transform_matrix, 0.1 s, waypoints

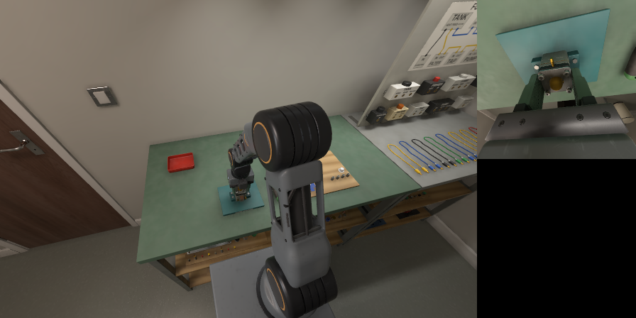R 429 28 79, 0 0 -100, -1 -100 0, 48. Base. Head -15 47. Camera 17 146 714, 66 -18 -73, -26 -97 0
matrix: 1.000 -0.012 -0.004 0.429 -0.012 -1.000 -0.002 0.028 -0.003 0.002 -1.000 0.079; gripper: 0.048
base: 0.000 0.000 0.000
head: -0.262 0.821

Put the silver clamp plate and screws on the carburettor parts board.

matrix: 1.000 -0.012 0.012 0.429 -0.012 -1.000 0.000 0.028 0.012 0.000 -1.000 0.089; gripper: 0.040
head: -0.254 0.817
